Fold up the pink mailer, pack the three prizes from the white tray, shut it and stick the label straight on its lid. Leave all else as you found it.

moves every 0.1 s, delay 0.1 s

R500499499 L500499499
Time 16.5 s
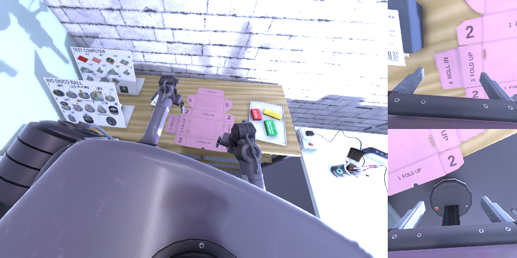C563 R544659300500600500591500458110e552622212 L469668372500600500591500458110e453619283 E524562

L501498500
L506496503502501500500
L514493508504502501500
R501500498 L523488513506504501500
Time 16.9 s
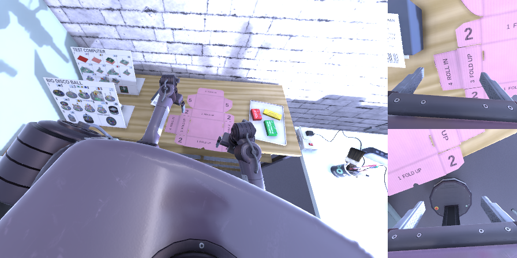C563 R544659300500600500591500458110e553622212 L472667375500600503590501457110e454618285 E524562

L532482518509506501500
L542477522511507501500
L551472524513508500500
L560468524515510499500e508491519
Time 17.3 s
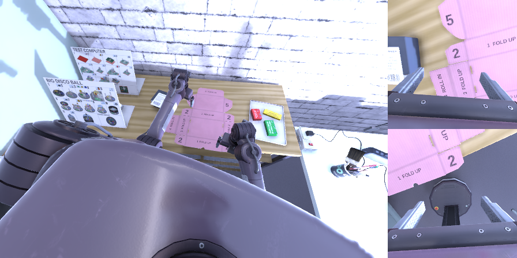C563 R544659300500600500591500458110e552622212 L490657384500598519585510449110e457616291 E524562

L569463520517512498500e508489521
L578460513518514496500e509486523
L583459504517516495500e511483524
L584460494515517494500e512482525
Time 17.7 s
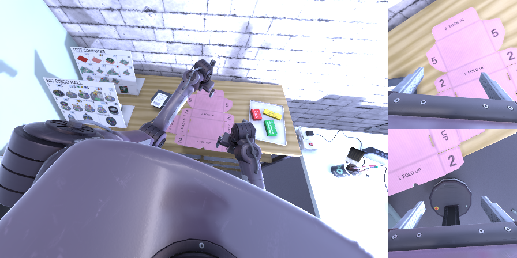C563 R544659300500600500591500458110e552622211 L523641391510590542574522436110e460610300 E524562

L581461486514517493500e510479527
R500499499 L572463482513515491500e506476529
L558464483511512489500e501472530
L543466486507510489500e496469531
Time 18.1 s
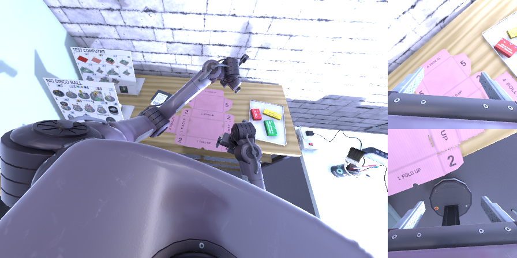C563 R544659300500600500591500458110e552622212 L554624384531578555562528426110e462600313 E524562

L529470489504508489500e492466531
L517479489500505490500e488464529
L505489489495503493500e486463526
L493498490492501496500e485462523
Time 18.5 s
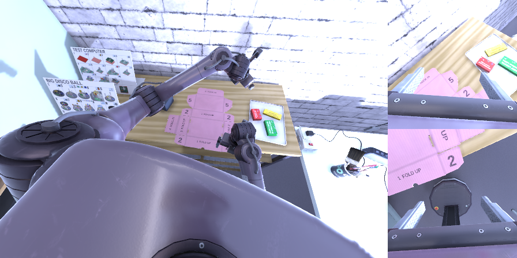C563 R544659300500600500591500458110e552622211 L563616380545572553559520422110e458584325 E524562

L481504492490498499500e484462520
L471509495488495501500e484463516
L463511497486492503500e485466512
L457511499486489505500e487469509
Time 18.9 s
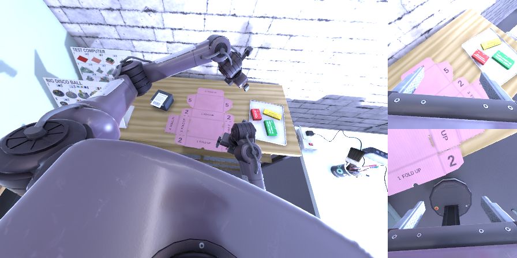C563 R544659300500600500591500458110e552622211 L552619378541581542564507424110e449568332 E524562

L455510501487486506500e488470507
L454509501488485506500e489473505
L455506501489485505500e489478502
L459504500490486505500e489483501
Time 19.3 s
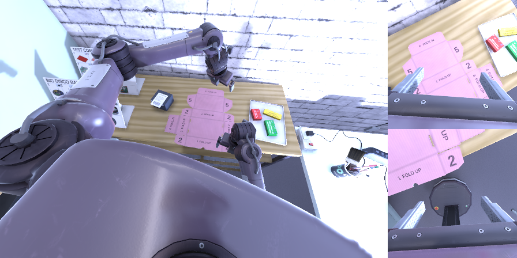C563 R544659300500600500591500458110e552622211 L531624379526591534579500439110e443557334 E524562

L465503499492488505500e493485501
L471502498494489504500e496488500
L479500499496491503500e497491500
L488500498498495502500e500495500
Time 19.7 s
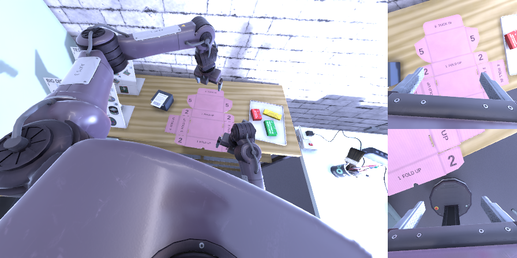C563 R544659300500600500591500458110e552622211 L518625379515595528589500454110e439552334 E524562

L495500498499498501500
hold
hold
hold
hold
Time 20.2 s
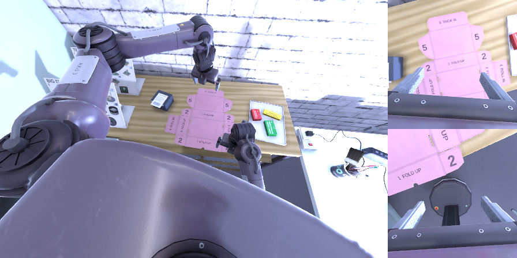C563 R544659300500600500591500458110e552622211 L517626379514595528589500455110e439551334 E524562

hold
L500498497
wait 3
R501499500
R501498504502500499500 L501499498
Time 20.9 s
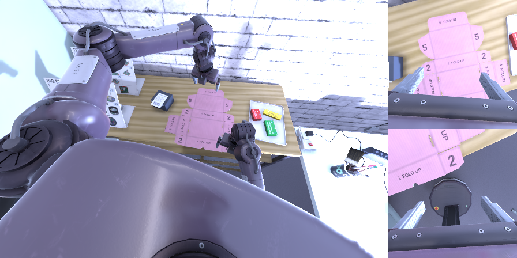C563 R544659300500600500591500458110e552622212 L517625379514595528589500455110e439551334 E524562

R502496510505499498500
R503494517507498496500
R503491524509497495500e512502515
R503488531512497494500e515501518
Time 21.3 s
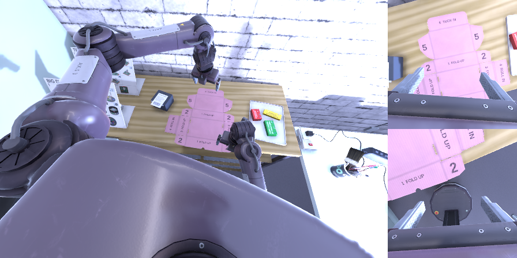C563 R545657307505600508592499460110e557622215 L517625379514595528589500455110e439552334 E524562

R502485536515496493500e519498520
R501482540516495493500e523495522
R500480541517494494500e525492524
R498478542519492494500e528490526
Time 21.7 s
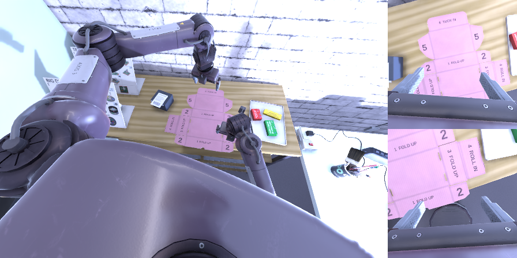C563 R545650324514594530594497466110e567620225 L517625379514595528589500455110e439551334 E524562

R496478542519491495500
R496478539517490496500e531483528
R496480535515490497500e533478527
R497483530513489498500e534474526
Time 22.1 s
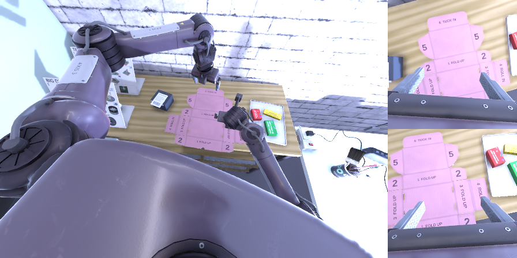C563 R544640342515581556598497479110e582612236 L517625379514595528589500455110e439551334 E524562

R502487525510489499500e534471525
R508491519506489500500e533468523
R515495513502491500500e532464520
R523498507499493500500e531461516
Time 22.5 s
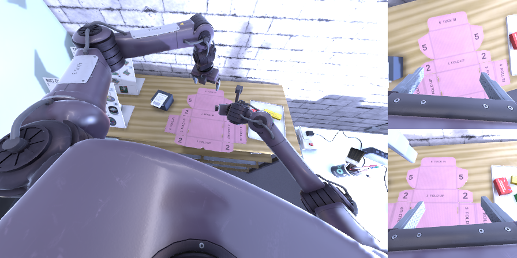C563 R546636353506573568600497494110e597597246 L517625378514595528589500455110e438551334 E524562

R531500501496496501500e529460513
R539501496493499501500e526459510
R547499492491503501500e523459507
R551496488489506502500e520460504
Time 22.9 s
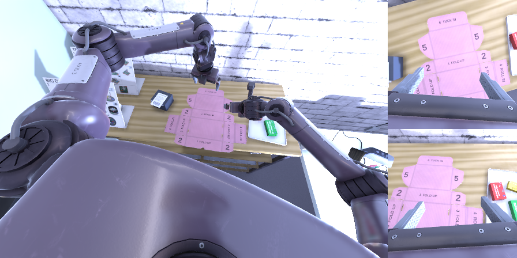C563 R561636353503578562600497499110e609579249 L517624378514595528589500455110e438551334 E524562

R553494484488508502500e517462501
R554492482489511502500e514464499
R552489479490513502500e512467497
R548487478490513502500e509471497
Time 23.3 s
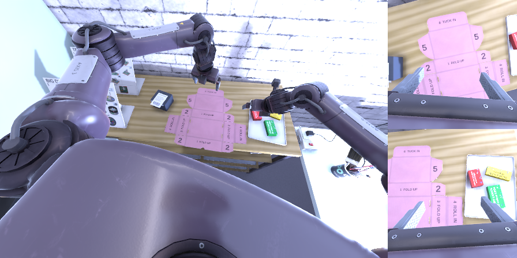C563 R584634346508588548599499484110e617563247 L517625378514595528589500455110e438551334 E524562

R542487478491513502500e507475496
R536487479492513502500e505478497
R531487480493512502500e504481497
R524489483495510502500e502486498
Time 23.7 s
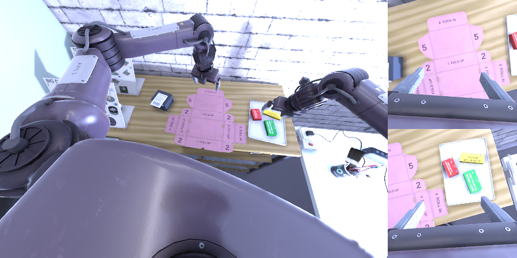C563 R602628337513593534594500465110e620553244 L517625378514595528589500455110e438551334 E524562

R517491486496508502500e501490499
R510494491498505501500e501494499
R505497495499502500500
R501499497
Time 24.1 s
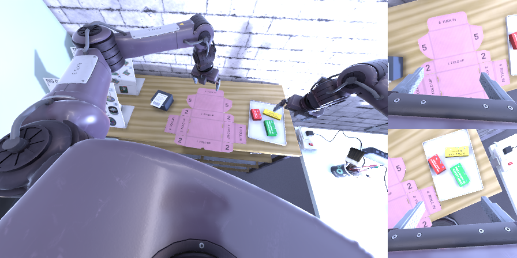C563 R610625332514595528590500455110e621550242 L517625378514595528589500455110e438551334 E524562

R499499499
hold
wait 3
R498499498
hold
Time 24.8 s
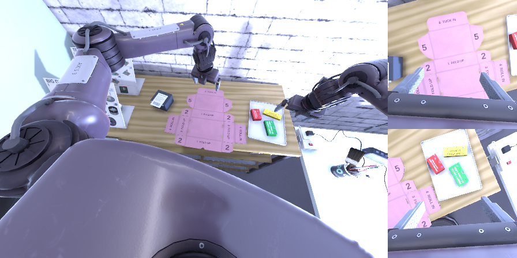C563 R610625332514595528590500456110e621550242 L517625378514595528589500455110e438551334 E524562

R499498498
hold
R499499499
hold
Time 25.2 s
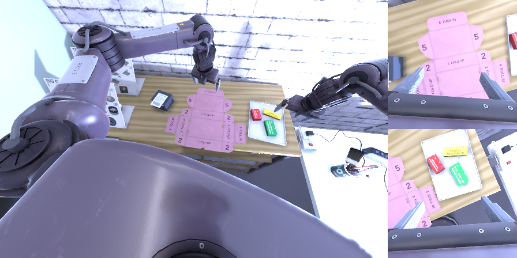C563 R610625332514595528590500456110e621550242 L517625378514595528589500455110e438551334 E524562

B501500507
B504499523
B507498540
B509498553
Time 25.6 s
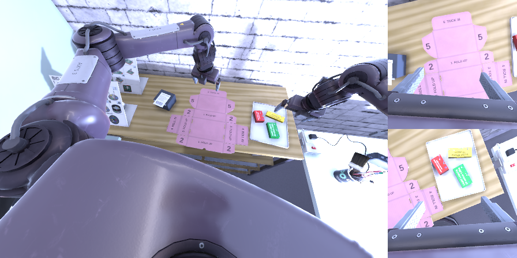C563 R610625332513595528590500456110e620550243 L517625379514595528589500455110e438551335 E524562

B510498560
B510498561
B509498555
B507498544
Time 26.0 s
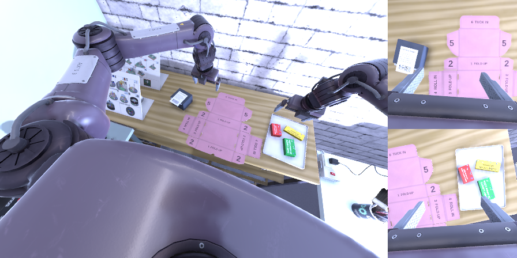C563 R609625331514595527590500456110e621550241 L517625378514595527589500455110e438551333 E524562

B505499528
hold
hold
hold
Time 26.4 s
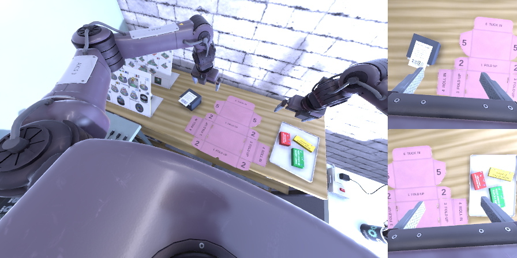C563 R610625331514595528590500455110e621550242 L517625378514595528589500455110e438551334 E524562

hold
hold
hold
hold
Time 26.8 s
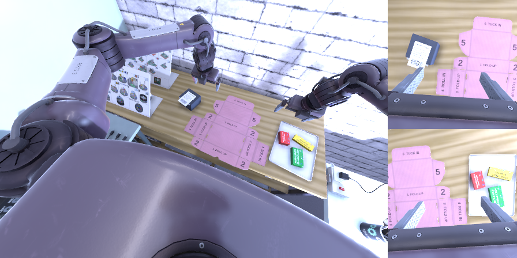C563 R610625332514595528590500456110e621550242 L517625378514595528589500455110e438551334 E524562

R499502499e499503504 L499502499e503504500
R500508498e499509503 L499508498e503509500
R500513498e499515503 L499514498e503514500
R499518499e498518503 L500518499e504518501
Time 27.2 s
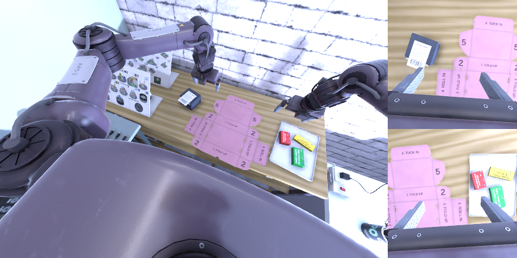C563 R610626332514595528590500455110e621551242 L517626378514595528589500455110e438552334 E524562

R499521499e498520504 L499522499e504521501
R499521499e498521503 L499521499e503521501
R499520499e499522503 L499520499e503521500
R499517499e498519503 L499517499e503519501
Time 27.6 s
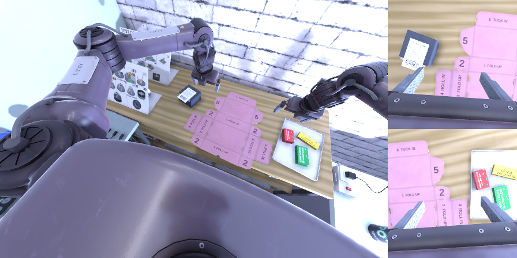C563 R609627332514595528590500456110e621551242 L517627378514595528589500455110e438552334 E524562

R500517498e499519503 L499517498e503519501
R499518498e499521503 L499518498e503521501
R499522499e498523504 L499521499e503523501
R499522500e498523504 L500522499e503523501
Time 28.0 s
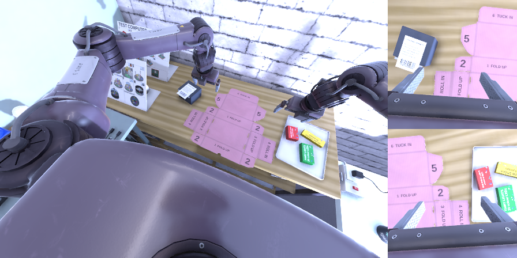C563 R610626332514595528590500456110e621551242 L517626378514595528589500455110e438552334 E524562

R499521499e498523503 L500521499e503522501
R499519499e499521503 L499519499e503522500
R500517498e499519503 L499517499e503520500
R499517498e499518503 L499517499e503518501
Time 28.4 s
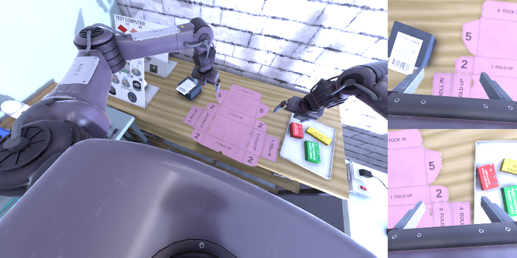C563 R610627332514595528590500455110e621551242 L517627378514595528589500455110e438552334 E524562

R499518499e499520503 L499519499e503520501
R499520499e498523504 L499520499e503522501
R499522499e498524503 L499522499e503523501
R499521499e499523503 L499521499e503523500
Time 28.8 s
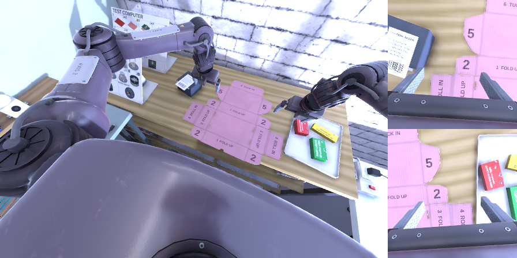C563 R610626332514595528590500456110e621551242 L517626379514595528589500455110e438552334 E524562

R500516499e499519503 L499516499e503520500
R500510499e499515503 L499510499e503515501
R499504499 L499505498
hold
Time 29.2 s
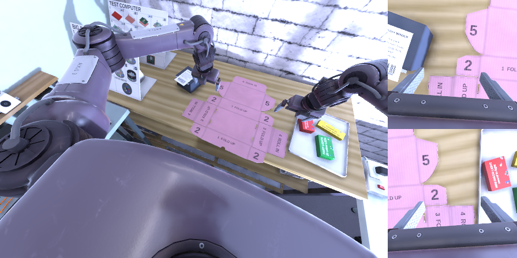C563 R610625332514595528590500456110e621550242 L517625378514595528589500455110e438551334 E524562

R499499499
hold
hold
R500501500500500500460 L500501500500500500460
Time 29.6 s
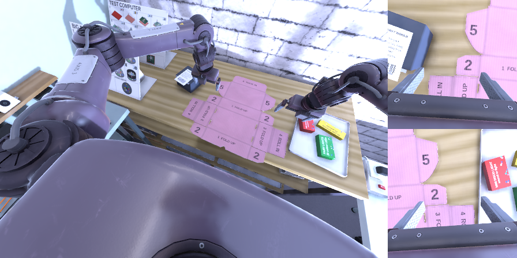C563 R610625332514595528590500456110e621550242 L517625378514595528589500455110e438551334 E524562

R500506501500500500460 L500506501500500500460
R499511502500500500460 L500512501500500500460
R499514502 L501514502
R500514502 L501514502
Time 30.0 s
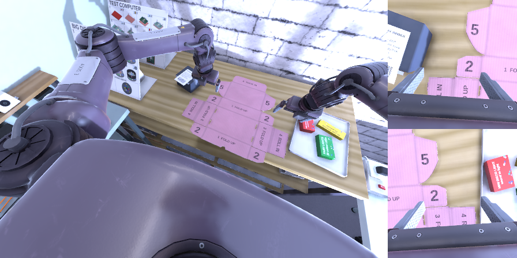C563 R610629333514595527590500455095e620552244 L517629380514595528589500455098e439553334 E524562

R500513502500500500460 L500514502500500500460
R500513502500500500460 L501514501500500500460
R500514502501500500460 L500514501500500500460
R500514501501500500460 L500514501500500500460
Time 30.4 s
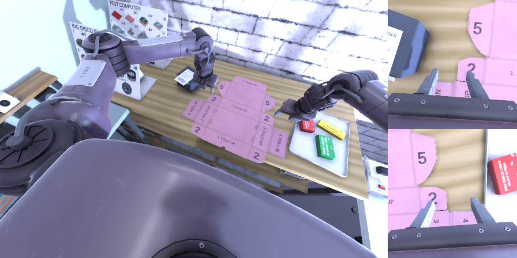C563 R610636334513595528590500456070e619555245 L518636381514595527589500455040e441556334 E524562

R500514500500500500460 L500513501501500500460
R499514500500500499460 L499514499
R499514499500500499460 L499514499
R499513499500500500468 L499514499
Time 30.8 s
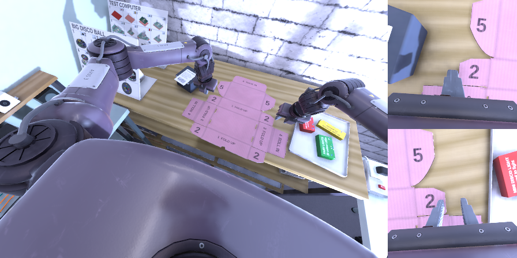C563 R610642335514595527590500455030e619558246 L518642381513595528589501455000e441559334 E524562

R499513499 L499513499
R499513499 L499512499
R500509499 L500509499
R500506499 L499507499
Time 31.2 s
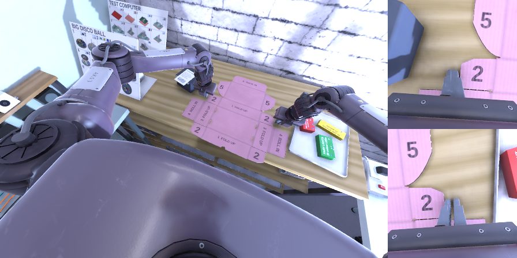C563 R610648335514595527590500455000e618560246 L518648381513595528589501455000e442561333 E524562

R499505498 L499505499
R499504499 L499504499
R499504499
L499504499499500500500
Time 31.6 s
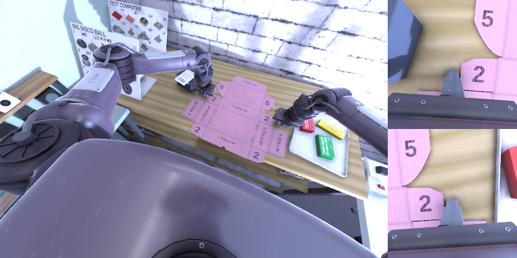C563 R611649335514595528589500455000e618561247 L518649382514595529589500455000e443562334 E524562

hold
hold
R497503500 L502503498
R494502501 L504502497
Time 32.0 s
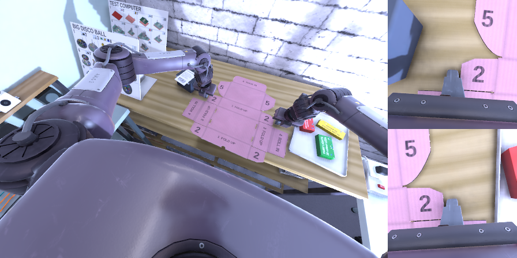C563 R611649335514595528589500455000e618561247 L518649382514595528590500455000e443562334 E524562

R491502503 L507502495
R489502504e495499510 L509502494
R488502506 L504502496e505498501
R487502508 L497502499499500499500
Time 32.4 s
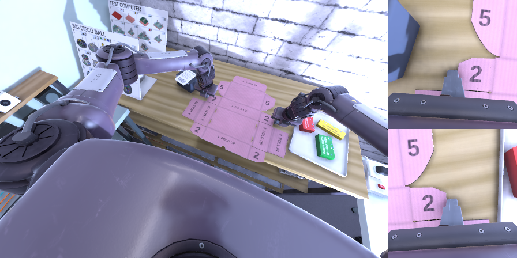C563 R608649336515595527589499455000e617560249 L519649381513595528590501456000e444562334 E524562

R484502512501498501500 L490502502499498499500
R479502516501497501500 L484502503
R479502516501497502500 L484502504500498499500
R481502513 L487502503
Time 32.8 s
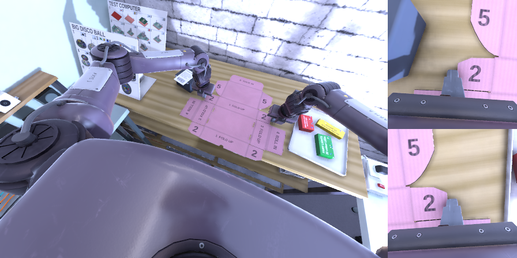C563 R604649340515595526590498457000e614560254 L514649383513595528591500458000e440561334 E524562

R486502509502498502500
L497502500
R491502505
hold
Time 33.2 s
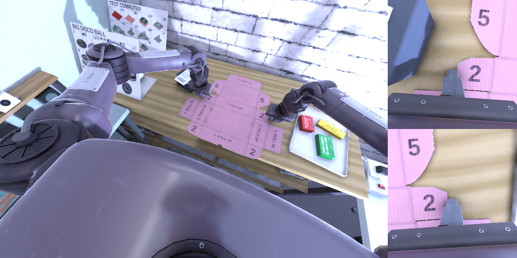C563 R603649342515595527591498458000e613561255 L513649383513595529591500459000e438561334 E524562

hold
R491501504 L500501499
R490499505 L501499499
R490495505 L501495499
R491491504 L502491498
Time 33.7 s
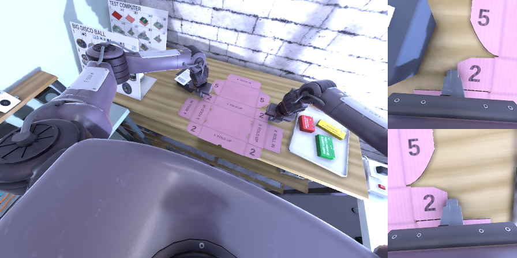C563 R602648341514595527591498458000e613560254 L512648383512595528591501459000e438561333 E524562

R492486502 L505486496
R492483501 L507483495
R492483502 L509483495
R492486502 L509485495
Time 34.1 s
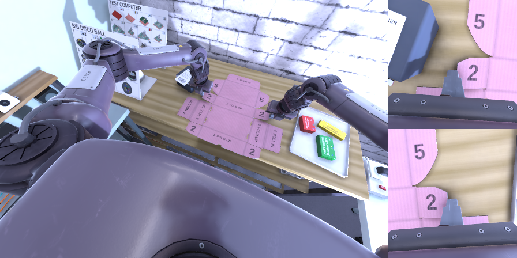C563 R601642342514595528591499458000e614558254 L513642382512595529591501459000e438559333 E524562

R493491502 L506491496
hold
hold
hold
